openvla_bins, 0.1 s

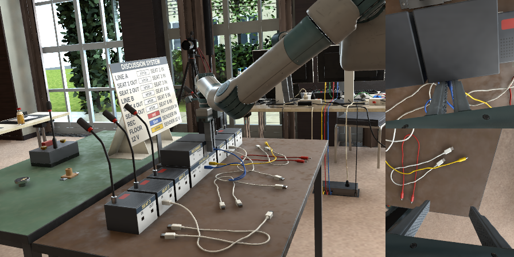R 439 -142 1793, 17 97 17, 40 -23 89, 90. L 72 77 1547, 9 98 20, 41 -22 89, 11. Base. Camera 516, -8 -97 -21

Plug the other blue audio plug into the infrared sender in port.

128 128 128 128 128 128 180 130 128 127 128 128 128 51 128 128 128
